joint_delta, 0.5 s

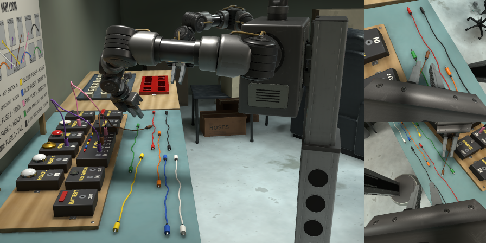R joints 104 55 -99 119 -50 25 71, 459 -188 181, -4 64 -77, 100 6 0, 23. L joints 96 13 -117 79 -29 32 66, 565 -26 74, -17 -62 -77, -97 26 0, 23. Torso joints 708. Base. Camera -104 1410 536, 31 -90 -30, -95 -32 -1

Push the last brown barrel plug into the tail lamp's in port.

R499499500500501498500500 L456425479441524508470500 T501 B500500500
